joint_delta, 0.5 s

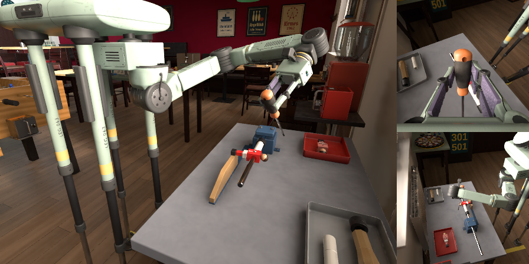R joints -69 106 81 90 23 99 87, 629 31 1020, -38 -66 -65, -87 49 0, 32. Torso joints 593. Base. Camera 700 -639 1177, -39 85 -36, 91 41 -1

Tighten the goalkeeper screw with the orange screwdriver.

R278443471709402199357469 B500500500
